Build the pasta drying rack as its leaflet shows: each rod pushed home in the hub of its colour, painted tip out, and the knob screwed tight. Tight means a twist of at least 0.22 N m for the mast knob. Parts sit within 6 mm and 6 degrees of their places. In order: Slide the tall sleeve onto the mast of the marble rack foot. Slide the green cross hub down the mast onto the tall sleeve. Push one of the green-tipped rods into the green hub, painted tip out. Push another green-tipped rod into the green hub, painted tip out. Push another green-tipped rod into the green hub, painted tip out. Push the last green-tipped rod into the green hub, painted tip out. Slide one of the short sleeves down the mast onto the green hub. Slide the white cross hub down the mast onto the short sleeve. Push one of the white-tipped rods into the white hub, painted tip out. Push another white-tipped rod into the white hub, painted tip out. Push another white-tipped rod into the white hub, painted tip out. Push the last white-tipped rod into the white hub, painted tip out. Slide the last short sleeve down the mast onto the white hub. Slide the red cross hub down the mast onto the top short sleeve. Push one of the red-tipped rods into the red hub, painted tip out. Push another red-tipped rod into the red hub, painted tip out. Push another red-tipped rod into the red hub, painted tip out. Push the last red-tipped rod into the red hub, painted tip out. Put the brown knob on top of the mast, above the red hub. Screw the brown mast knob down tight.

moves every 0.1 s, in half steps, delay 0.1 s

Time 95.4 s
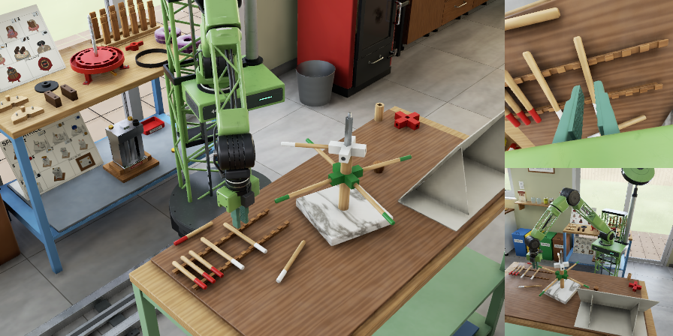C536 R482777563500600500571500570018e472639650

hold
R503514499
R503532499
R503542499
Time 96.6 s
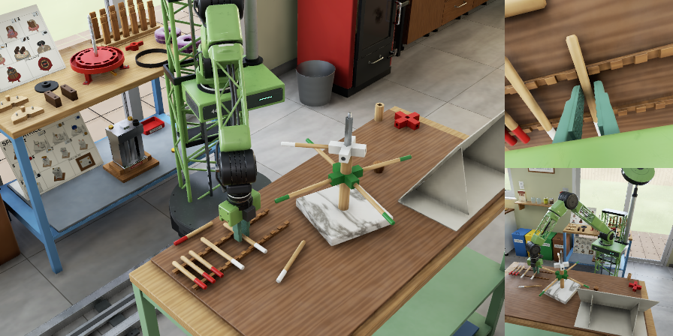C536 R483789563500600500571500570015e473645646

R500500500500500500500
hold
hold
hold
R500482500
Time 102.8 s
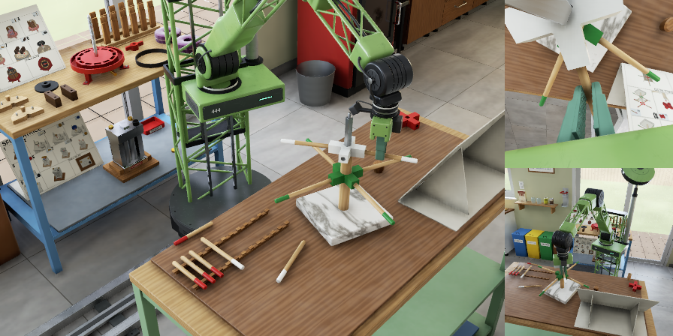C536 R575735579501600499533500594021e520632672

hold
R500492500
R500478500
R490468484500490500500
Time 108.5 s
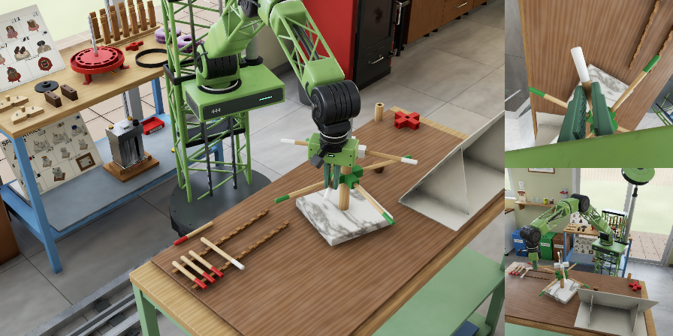C536 R541734548500600500406500533011e503644654

hold
hold
R500500500500498500500
R501500503
R504500506
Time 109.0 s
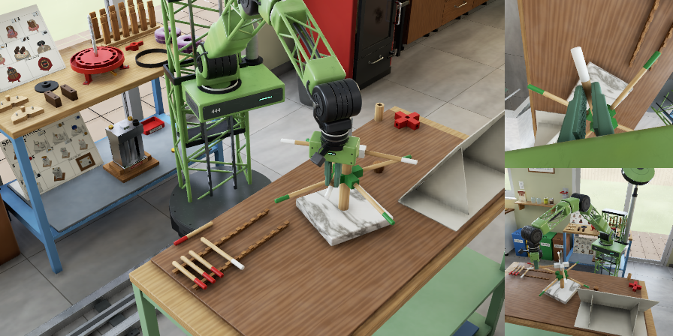C536 R541734549500600501406500533011e503643654

R506498508
R505498510
R503500511
R503500509
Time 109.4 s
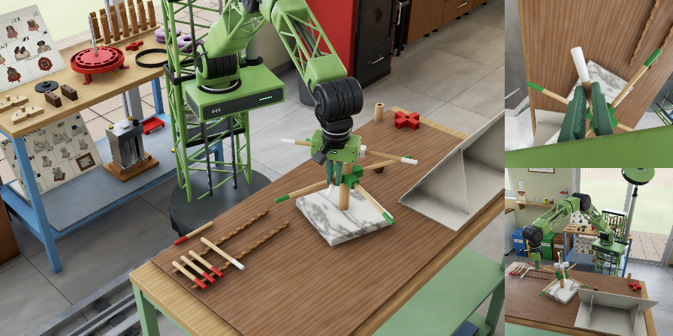C536 R542734551500600500405500532011e503642656

R503500509
R505500510
R505500510
R503502509
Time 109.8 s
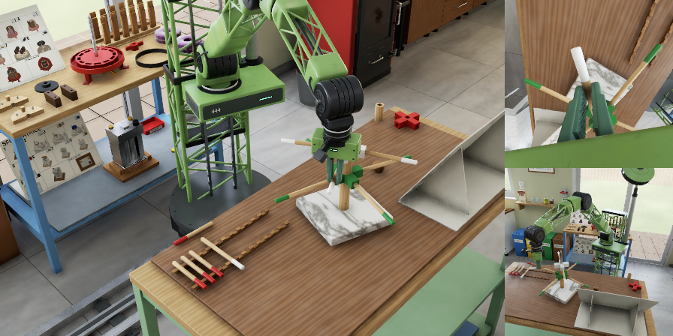C536 R543734553500600500405500533011e503640657

R503502509
R503500509
R503498509
R503498509
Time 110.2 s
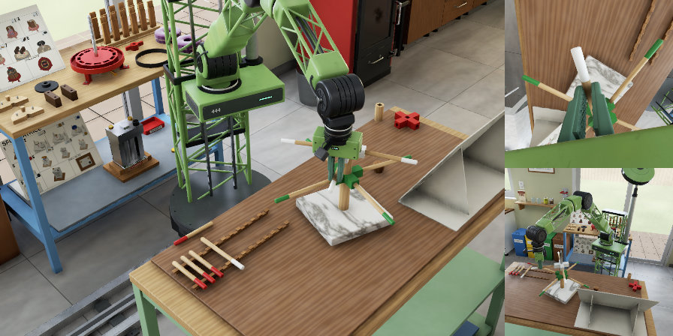C536 R544734555500600500405500532011e504639658

R503500509
R503500509
R503500509
R503498509
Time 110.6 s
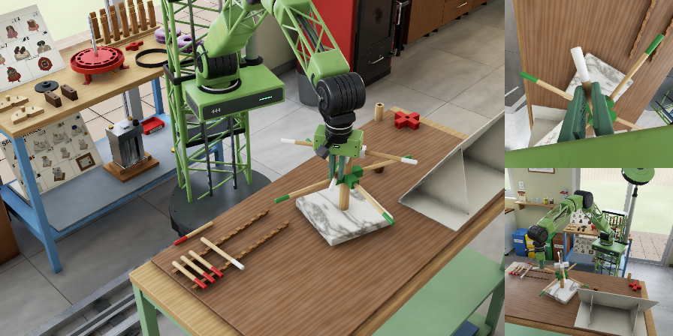C536 R545734557500600500405500533011e504637660

R500500500
hold
hold
hold
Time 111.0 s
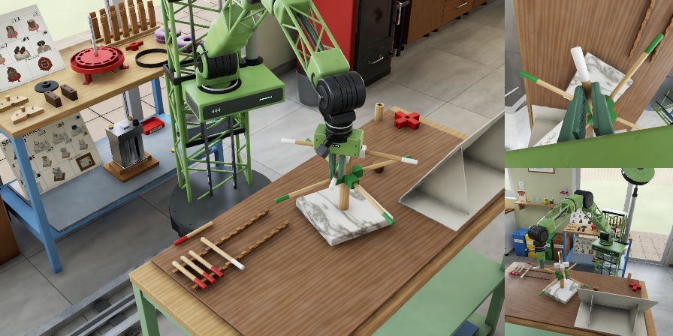C536 R545734557500600500405500532011e504638660

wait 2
R501500503
R503500505
R505500510
R500500500
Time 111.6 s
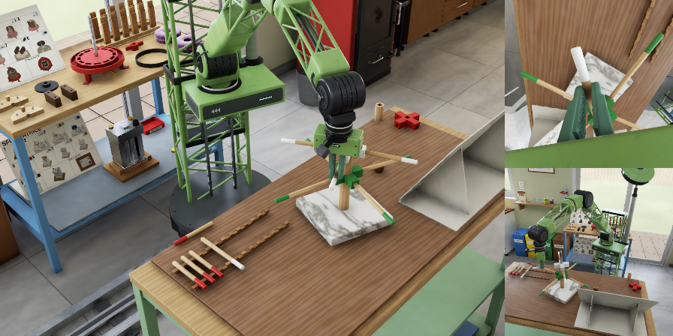C536 R545734557500600500406500533011e504637660

hold
hold
hold
hold
hold
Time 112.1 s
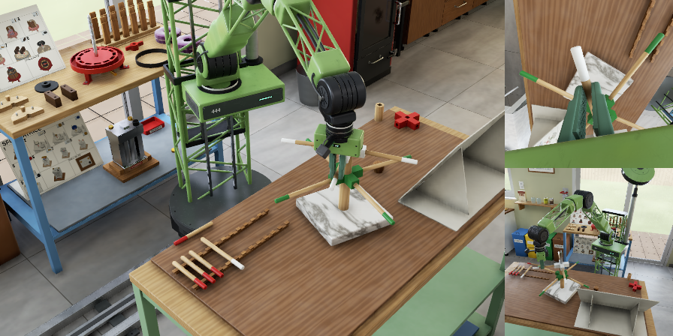C536 R545734557500600501405500532011e504638660

hold
R503500505
R503500509
R500500500
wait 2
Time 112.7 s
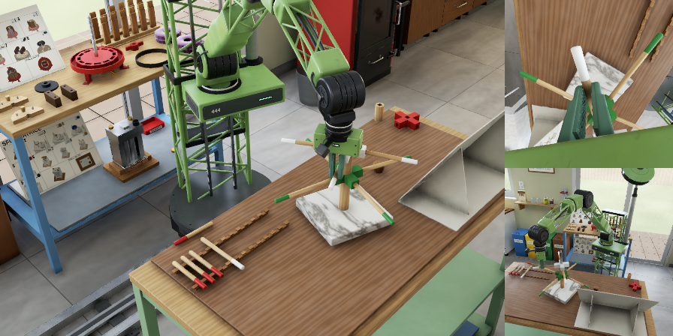C536 R545734557500600500405500533011e504638660

hold
hold
hold
R500500500500500500514
R500500500500500500510
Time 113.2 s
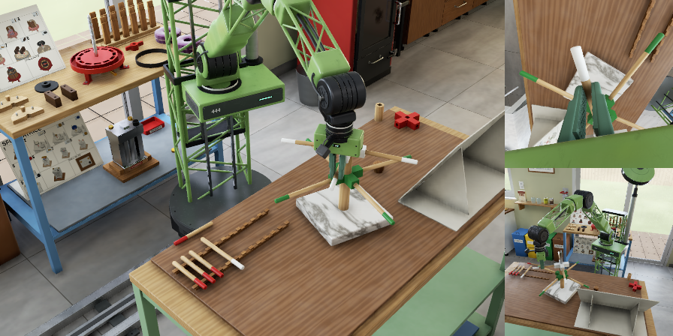C536 R545734557500600500405500533012e504638660

hold
hold
R500498500
R500484500
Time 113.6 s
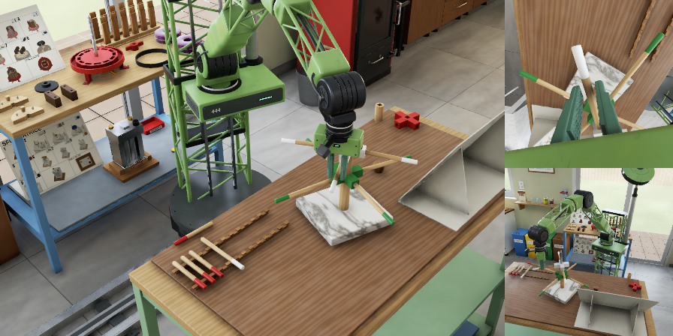C536 R545734557500600500405500533021e504638660

R496470499500498500500
R466468482500480500500
R430480462500458500500
R403512455500444500500
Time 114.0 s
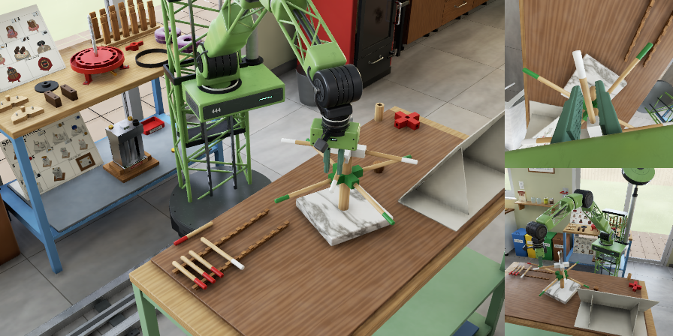C536 R540728554500600500403500522021e502637660

R395540461500436500497
R395564467500436500500
R397574472500438500500
R403584482499442502500
